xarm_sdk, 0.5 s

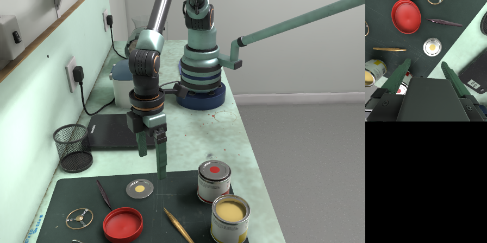R 425 217 89, 0 0 -100, -26 -97 0, 80. Camera 780 643 544, -62 -58 -54, -68 73 0
arm.set_servo_cartesian([425.1, 217.3, 88.6, 179.9, 0.1, -14.9])
arm.set_gripper_position(849)

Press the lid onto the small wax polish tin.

arm.set_servo_cartesian([446.5, 191.3, 40.0, 180.0, 0.0, -14.9])
